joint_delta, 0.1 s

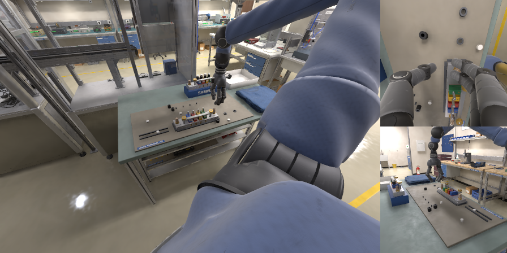R joints 4 122 -25 113 -60 22 -41, 478 -738 112, -1 1 -100, -88 48 1, 33, tips 0 -28 176, 15 27 178, -15 27 178. Torso joints 596. Base. Head -48 44. Camera 108 -70 585, 48 -53 -70, -74 -67 0

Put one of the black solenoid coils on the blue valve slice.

R457490502437513504446501t500500500i500500500m500500500 E500500
